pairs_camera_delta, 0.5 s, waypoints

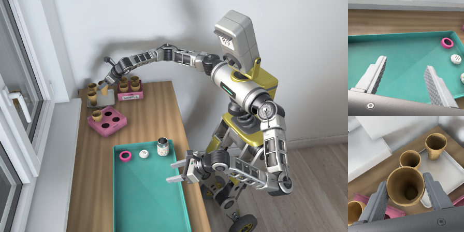R -393 -178 1705, -68 43 59, 24 -63 74, 53. L -7 216 1168, -81 30 51, 23 -64 74, 60. Base. Camera 1147, 0 -76 -65

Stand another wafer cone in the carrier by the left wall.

R: position x=+26 y=+135 z=-133 rotation rx=+0.2 ry=-7.2 rz=-6.1 grip=-2 | L: position x=+0 y=+0 z=+0 | base forward=+0 left=+0 turn_left=+0.0
